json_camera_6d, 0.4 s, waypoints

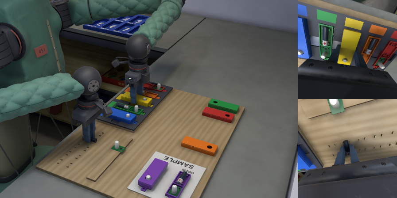R -195 124 1226, -4 86 50, -43 44 -79, 16. L -47 -6 1426, -4 86 51, 43 -44 79, 41. Camera 1579, 4 -86 -50
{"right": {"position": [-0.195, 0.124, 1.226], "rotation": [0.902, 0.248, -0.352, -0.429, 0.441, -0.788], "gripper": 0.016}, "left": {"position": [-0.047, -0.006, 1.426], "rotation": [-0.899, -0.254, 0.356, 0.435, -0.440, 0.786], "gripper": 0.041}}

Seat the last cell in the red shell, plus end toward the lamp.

{"right": {"position": [-0.196, 0.124, 1.226], "rotation": [0.902, 0.248, -0.353, -0.429, 0.441, -0.788], "gripper": 0.007}, "left": {"position": [-0.048, 0.007, 1.436], "rotation": [-0.899, -0.256, 0.355, 0.435, -0.440, 0.786], "gripper": 0.030}}
